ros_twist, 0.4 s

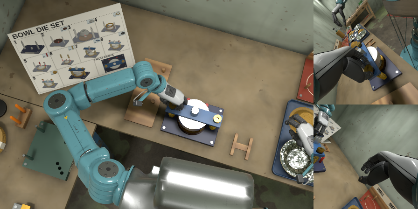R 411 -256 250, 40 31 -86, 71 48 51, 19, tips 15 30 125, 23 64 125, 6 64 125. L 396 150 157, -1 0 -100, -4 100 0, 20, tips 16 -29 124, 24 -65 125, 4 -63 125. Base. Camera 18 75 1489, 26 9 -96, 30 -95 -1

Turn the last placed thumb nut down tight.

right_twist: {linear: {x: 0.000, y: 0.000, z: 0.000}, angular: {x: 0.00, y: 0.00, z: 0.00}}
right_gripper: {position: 0.019}
right_thumb: {thumb_x: 0.000, thumb_y: 0.000, thumb_z: 0.000}
right_index: {index_x: 0.000, index_y: 0.000, index_z: 0.000}
right_middle: {middle_x: 0.000, middle_y: 0.000, middle_z: 0.000}
left_twist: {linear: {x: 0.000, y: 0.001, z: 0.000}, angular: {x: 0.00, y: 0.00, z: -0.90}}
left_gripper: {position: 0.004}
left_thumb: {thumb_x: -0.003, thumb_y: 0.000, thumb_z: 0.002}
left_index: {index_x: -0.002, index_y: 0.002, index_z: 0.000}
left_middle: {middle_x: 0.000, middle_y: 0.000, middle_z: 0.000}
cmd_vel: {linear: {x: 0.000, y: 0.000}, angular: {z: 0.000}}
